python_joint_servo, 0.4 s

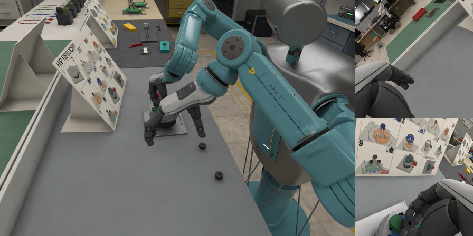R joints 140 6 -115 91 99 -99 136, 548 -85 951, 1 0 -100, 45 -89 0, 15, tips 14 31 124, 23 62 125, 6 61 124. L joints 125 52 -72 111 80 -97 57, 540 233 1061, 1 0 -100, -100 0 -1, 96, tips 15 12 123, 21 -106 124, 4 -106 125. Torso joints 156. Base. Camera 620 642 1409, -16 -80 -58, -99 17 3
right.servo_j([2.450, 0.111, -2.002, 1.581, 1.736, -1.734, 2.379])
right.gripper.move(0.015)
right.move_thumb(0.014, 0.031, 0.124)
right.move_index(0.023, 0.062, 0.125)
right.move_middle(0.006, 0.061, 0.124)
left.servo_j([2.179, 0.914, -1.259, 1.940, 1.404, -1.689, 0.987])
left.gripper.move(0.096)
left.move_thumb(0.015, 0.012, 0.123)
left.move_index(0.021, -0.106, 0.124)
left.move_middle(0.004, -0.106, 0.125)
torso.move(0.156)
base.move(0.000, 0.000, 0.000)

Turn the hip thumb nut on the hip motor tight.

right.servo_j([2.447, 0.110, -2.001, 1.574, 1.739, -1.740, 2.371])
right.gripper.move(0.020)
right.move_thumb(0.014, 0.028, 0.124)
right.move_index(0.023, 0.065, 0.125)
right.move_middle(0.006, 0.064, 0.124)
